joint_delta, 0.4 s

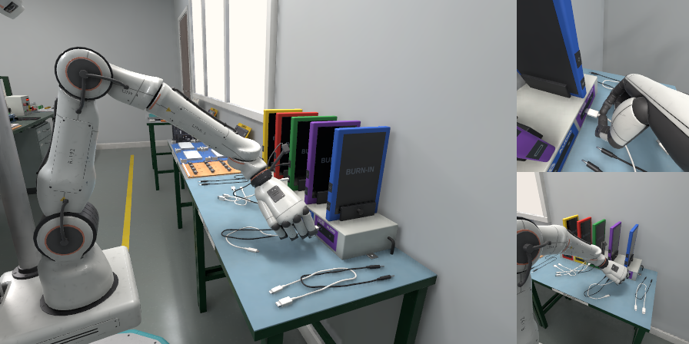R joints 4 7 118 -72 51 132, 636 -175 35, 52 -2 -85, -13 -99 -5, 0, tips 23 54 155, 27 73 157, 9 64 89, -14 61 80, -31 59 73. Torso joints 272. Base. Camera 149 -748 452, 47 83 -30, 88 -48 2

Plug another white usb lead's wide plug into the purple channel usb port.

R500504494501501497501t502507497i501494496m500500500r500500500l501500501 B500500500
